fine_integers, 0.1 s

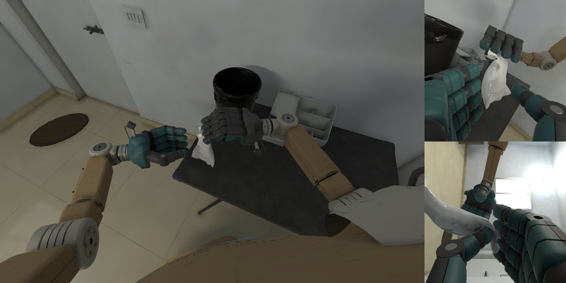R 468 -161 988, 25 97 0, 1 0 100, 0, tips 0 -14 179, 43 6 185, 14 6 185, -14 6 185, -43 6 185. L 482 -51 932, -23 -97 1, -89 21 41, 55, tips 0 43 180, 43 -37 184, 14 -37 184, -14 -37 184, -43 -37 184. Camera 89 -28 1488, 55 -20 -81, -35 -94 0
46822,-16110,98784,2719,20923,20932,0,0,-1388,17903,4273,636,18480,1425,646,18484,-1424,634,18479,-4273,629,18477,48152,-5091,93176,12413,-10280,7189,5466,0,4310,18040,4273,-3736,18393,1424,-3736,18393,-1424,-3736,18393,-4273,-3736,18393

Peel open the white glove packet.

46811,-16109,98789,2717,20920,20936,59,0,1098,16615,4273,-829,17825,1424,-822,17828,-1424,-832,17824,-4273,-832,17824,48260,-6107,93148,11958,-10911,7784,4618,0,3808,18040,4273,-3274,18392,1424,-3274,18392,-1424,-3274,18392,-4273,-3274,18392
